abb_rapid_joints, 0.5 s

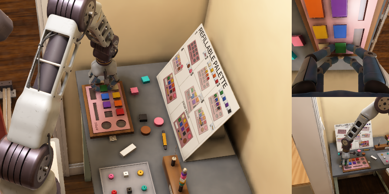R joints -58 45 104 10 24 -130, 572 510 35, 0 14 -99, -100 1 0, 27, tips 18 -20 147, 18 23 147, -18 16 145, -18 -14 145. Torso joints 416. Base. Camera 373 -773 1401, 19 65 -74, 98 -21 6
MoveAbsJ [-58.4,45.2,103.8,10.2,24.2,-130.3], vmax, fine, tool0;
g_MoveTo 26.8;
Set_thumb [18.4,-20.2,146.8];
Set_index [18.4,22.6,146.6];
Set_middle [-18.4,15.6,144.9];
Set_ring [-18.4,-13.6,144.7];
Set_torso [415.8];
Set_base [0.0,0.0,0.0];

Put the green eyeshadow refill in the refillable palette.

MoveAbsJ [-58.4,45.2,103.9,10.3,24.2,-130.3], vmax, fine, tool0;
g_MoveTo 35.6;
Set_thumb [18.4,-26.3,146.8];
Set_index [18.4,25.0,146.5];
Set_middle [-18.4,18.8,144.7];
Set_ring [-18.4,-16.7,144.6];
Set_base [0.0,-0.1,0.0];
